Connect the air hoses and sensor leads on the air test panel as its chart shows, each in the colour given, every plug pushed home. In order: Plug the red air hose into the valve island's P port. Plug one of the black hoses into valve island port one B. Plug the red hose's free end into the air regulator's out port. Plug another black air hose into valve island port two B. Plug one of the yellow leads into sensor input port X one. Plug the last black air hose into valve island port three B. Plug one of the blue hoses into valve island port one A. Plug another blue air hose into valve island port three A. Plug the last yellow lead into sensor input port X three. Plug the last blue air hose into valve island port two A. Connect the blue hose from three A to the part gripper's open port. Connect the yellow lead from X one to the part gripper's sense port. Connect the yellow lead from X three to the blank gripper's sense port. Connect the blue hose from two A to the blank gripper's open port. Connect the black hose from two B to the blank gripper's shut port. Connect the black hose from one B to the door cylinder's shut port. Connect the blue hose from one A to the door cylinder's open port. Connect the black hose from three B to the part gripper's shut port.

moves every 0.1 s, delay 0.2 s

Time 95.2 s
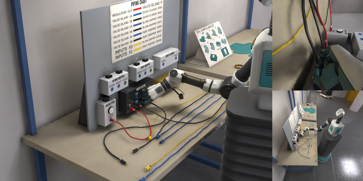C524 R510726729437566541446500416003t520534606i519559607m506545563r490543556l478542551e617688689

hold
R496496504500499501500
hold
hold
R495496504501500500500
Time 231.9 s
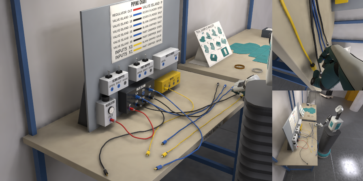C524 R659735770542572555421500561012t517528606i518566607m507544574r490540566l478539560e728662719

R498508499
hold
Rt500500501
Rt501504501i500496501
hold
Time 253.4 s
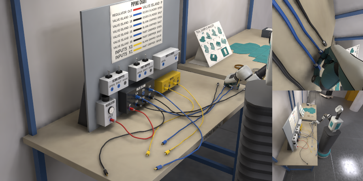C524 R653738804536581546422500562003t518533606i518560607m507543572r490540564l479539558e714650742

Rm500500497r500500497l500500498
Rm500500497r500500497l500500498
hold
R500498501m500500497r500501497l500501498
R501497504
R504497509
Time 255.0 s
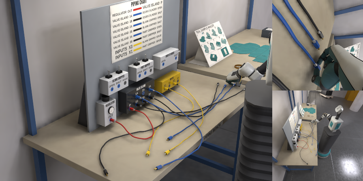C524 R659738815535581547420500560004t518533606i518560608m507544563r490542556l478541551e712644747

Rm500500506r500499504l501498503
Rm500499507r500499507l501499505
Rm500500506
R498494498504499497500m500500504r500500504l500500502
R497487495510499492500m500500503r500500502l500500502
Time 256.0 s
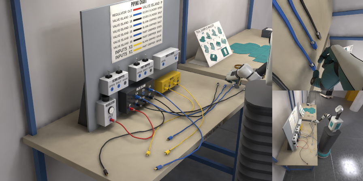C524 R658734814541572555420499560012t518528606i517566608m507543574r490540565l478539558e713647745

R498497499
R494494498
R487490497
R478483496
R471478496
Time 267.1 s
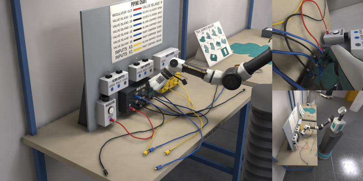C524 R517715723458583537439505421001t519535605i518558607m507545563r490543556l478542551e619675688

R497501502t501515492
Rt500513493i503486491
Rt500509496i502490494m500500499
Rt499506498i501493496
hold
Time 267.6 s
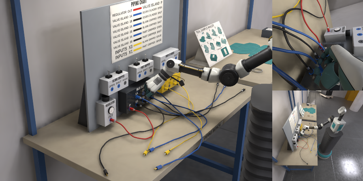C524 R514717725458583537439505421002t518535605i518558607m507545563r490543556l478542551e616670690

hold
hold
R502498498
R503498498
hold
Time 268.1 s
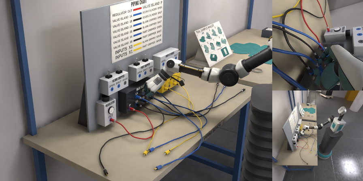C524 R514717725458583537439505421003t517534606i518558607m507545562r490543556l478542551e616671690

hold
R501498498501500500500
hold
R500498499
R498497501499500499500
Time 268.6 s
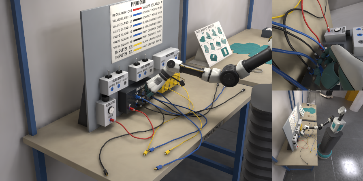C524 R515717725458583538439506421003t517534606i518558607m507545562r490543556l478542551e617671690

R496497503
R495497504499501499500
R495498504
R495497503t502507496m500500501
R496498501
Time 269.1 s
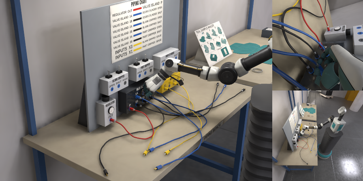C524 R513717727460584537439506421003t517534606i518558607m507545562r490543556l478542551e615669691

R498498500
hold
Rt500508496i502492496
Rt500510495i502490495
Rt500513493i502488493
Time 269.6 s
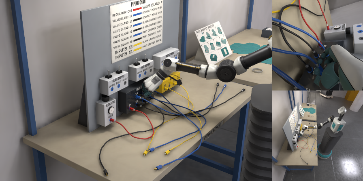C524 R512717727460584537439506421003t519534606i518558607m507545563r490543556l478542551e612665692

R501497500502499502500t501512494
R501497500506499507500t501511495i503489494
R501497500509499511500t501510496i502490495
R501497499509499512500t500508496i500491495
R501497498509498512500t500507497i499493496
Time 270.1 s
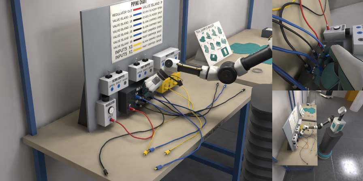C524 R512716728455580540439506421002t519534605i521558607m507545563r490543556l478542551e614668691

R500496499510498512500i501493496
R500496499510498513500t500506497
R500496499509499513500
R500496499505499507500t499506497i501494497
R499496499499500498500
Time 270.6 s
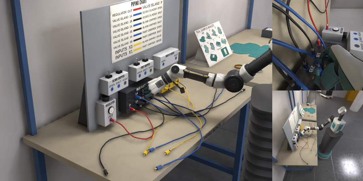C524 R511716728440563549440506420003t519534606i519558608m507545563r490543556l478542551e622678687

R499496499495500493500t499506497
hold
hold
hold
hold
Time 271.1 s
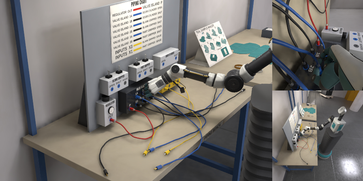C524 R511715728441564548441506420003t519534606i519558608m507545563r490543556l478542551e622677688

R500496500500498500500t499512493i501488493m500499501r500500501l500499501
R500496500500496500500t501520488i504481487m500499502
R500495501500494500500t501524484i505478484m500500501
R499496502500494500500t502525483i506477483
R499496502500495500500t501525483m500501499l501501500
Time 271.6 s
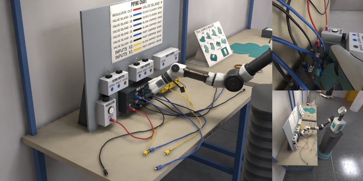C524 R511715728439564546443506418002t520534606i518558607m507544564r490543556l478541551e622677688

R498496502r500500499
Rm500500499
hold
hold
R498496504500497500500
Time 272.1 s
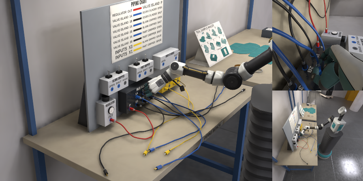C524 R511715728437565543448506415001t521535606i518558607m507545563r490543556l478542551e621675691

R496495506500495500500
R495494507501495500500
R495494507501496500500
R494494507
R493493508500499501500t497522484i505476483
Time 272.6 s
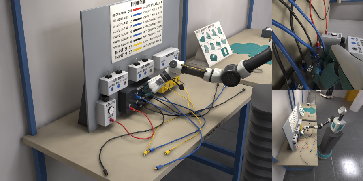C524 R510715729435565539453506412001t522536605i518558607m507545563r490543556l478542551e619673693

R493493508500499501500
R493493509t498523484
R494493507501499501500
hold
R495492506501500501500
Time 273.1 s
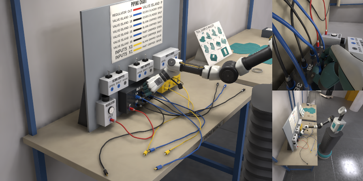C524 R509715730434565536456505410000t523537605i519559607m507545563r490543556l478542551e617669696

hold
hold
R498493504
R501494502
R503495500
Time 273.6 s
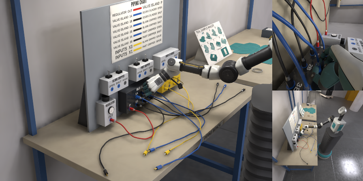C524 R509715730433565536457506410000t523537605i519559607m507545563r490543556l478542551e616668696

R505496498
hold
R504496498
hold
hold
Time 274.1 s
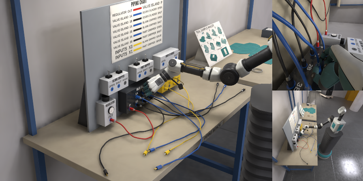C524 R509715730433564537456506410000t522537606i519559608m507545563r490543556l478542551e619671695

R502497498
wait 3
Rt499515491i503484490
Rt500503499i501497499
Rt500498500i500501500
Rt500497500i500504500
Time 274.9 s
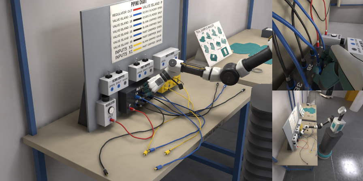C524 R509715729433564537456506410001t522536606i518559608m507545563r490543556l478542551e619671695

Rt499493499i499507499m500499502r500499501l500499501
Rt497492500i499507498m500499505r500499502l500500503
Rt496495500i499504499m500498507r500498506l500498505
Ri499500500m500499507r500499504l500499503
R501497498i500499500m500500506l501498504
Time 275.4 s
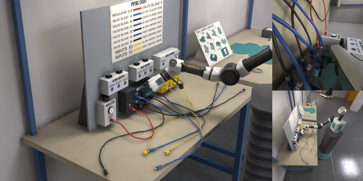C524 R509714729433564537456506410012t520528606i518567608m507544566r490542558l478541553e619671695

R504494497t499500500i500499500r500500502
R507488494l501499503
R512481491r500500502l500500502
R515477487r500500502
R518474485r500500502
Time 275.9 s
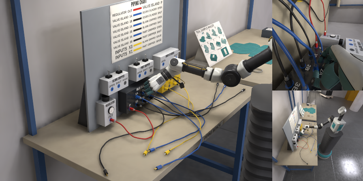C524 R511712728433564537456506410012t518528606i517566608m507543573r490541563l479539559e620673694

R518476485r500500502
R515481487
R511488491
R505493494
hold
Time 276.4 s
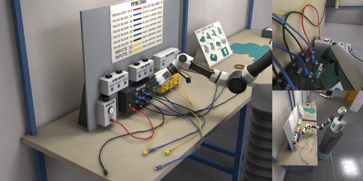C524 R519702723433564537456506410012t518527606i517566608m507544574r490541566l479539559e627681691

Rr500499500
R501498499
hold
B501503500
B502508501
B504516502
B506524504
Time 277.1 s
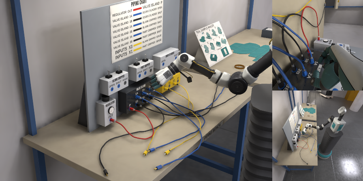C524 R519701722433564537456506410012t518527606i517566608m507544574r490540566l479539559e628682690

B508532504
B509538505
B510545506
B511551507
B513557508
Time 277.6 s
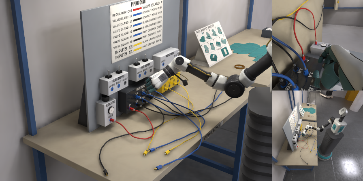C524 R511701708432564536458506410012t518527606i517566608m507543574r490540566l479539559e620682677

B514562508
B515566509
B516569509
B516571510
B517574510
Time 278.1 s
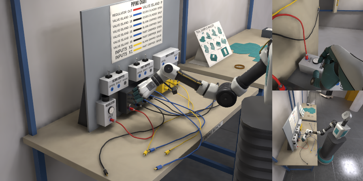C524 R493701678431564534460506409012t518527606i517566608m507544574r490540566l479539559e603682650

B517574510
B517575510
B516574510
B516572510
B516569509
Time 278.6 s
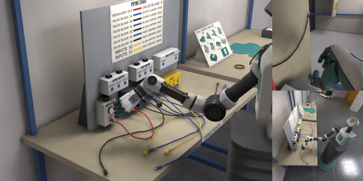C524 R472701639430564532463506407012t518527606i517566608m507544574r490540566l479539559e583682615

B515567509
B514563508
B513558508
B512553507
B510546507
